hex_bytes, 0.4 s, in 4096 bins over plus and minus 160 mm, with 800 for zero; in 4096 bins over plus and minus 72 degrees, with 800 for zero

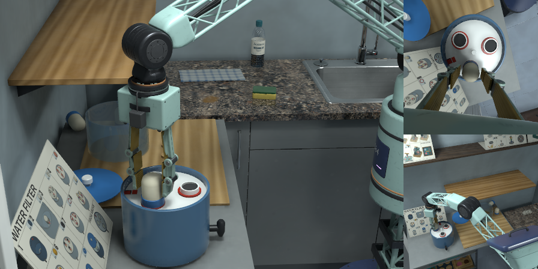R -115 739 1233, 0 100 0, 90 0 -44, 68. Camera 946, 0 45 90, 100 0 0

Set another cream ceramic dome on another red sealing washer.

8118067278008008009DA
